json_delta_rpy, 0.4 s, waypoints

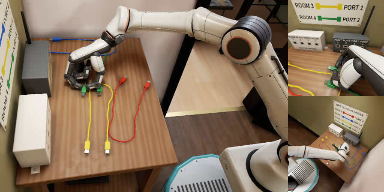R 653 -395 4, 9 51 -85, 98 -21 -3, 0, tips 26 49 155, 26 80 157, 9 61 93, -14 58 84, -30 58 76. Base. Camera 673 212 717, -25 -60 -76, -96 21 16

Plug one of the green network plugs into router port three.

{"arm": {"position": {"x": 3.3, "y": -4.3, "z": 17.8}, "rotation": {"roll": -0.1, "pitch": 2.4, "yaw": -6.3}, "thumb": {"thumb_x": -0.2, "thumb_y": 14.1, "thumb_z": -6.4}, "index": {"index_x": 2.5, "index_y": -13.9, "index_z": -7.4}, "middle": {"middle_x": 0.0, "middle_y": 2.0, "middle_z": -4.0}, "ring": {"ring_x": -0.9, "ring_y": 1.9, "ring_z": -4.4}, "little": {"little_x": -0.1, "little_y": 1.2, "little_z": -3.9}}, "base": {"forward": -0.1, "left": -0.2, "turn_left": 0.0}}
